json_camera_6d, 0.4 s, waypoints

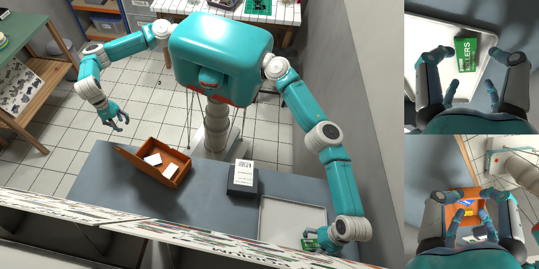R -347 -44 979, 24 55 80, 95 -30 -7, 39, tips 0 -26 124, 27 0 123, 0 26 124, -27 0 124. L 411 396 825, -8 61 79, 71 59 -38, 76, tips 0 45 123, 45 0 123, 0 -44 123, -45 0 123. Base. Camera 1747, -2 -54 -84
{"right": {"position": [-0.347, -0.044, 0.979], "rotation": [-0.200, -0.775, 0.599, 0.951, -0.302, -0.073], "gripper": 0.039, "thumb": [0.000, -0.026, 0.124], "index": [0.027, 0.000, 0.123], "middle": [0.000, 0.026, 0.124], "ring": [-0.027, 0.000, 0.124]}, "left": {"position": [0.411, 0.396, 0.825], "rotation": [0.696, -0.534, 0.481, 0.714, 0.585, -0.384], "gripper": 0.076, "thumb": [0.000, 0.045, 0.123], "index": [0.045, 0.000, 0.123], "middle": [0.000, -0.044, 0.123], "ring": [-0.045, 0.000, 0.123]}, "base": [0.000, 0.000, 0.000]}

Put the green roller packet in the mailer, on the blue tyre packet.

{"right": {"position": [-0.347, -0.044, 0.979], "rotation": [-0.200, -0.775, 0.599, 0.951, -0.302, -0.072], "gripper": 0.039, "thumb": [0.000, -0.026, 0.124], "index": [0.027, 0.000, 0.123], "middle": [0.000, 0.026, 0.124], "ring": [-0.027, 0.000, 0.124]}, "left": {"position": [0.418, 0.409, 0.857], "rotation": [0.690, -0.539, 0.483, 0.720, 0.580, -0.380], "gripper": 0.074, "thumb": [0.000, 0.044, 0.123], "index": [0.044, 0.000, 0.123], "middle": [0.000, -0.044, 0.123], "ring": [-0.044, 0.000, 0.123]}, "base": [0.000, 0.000, 0.000]}
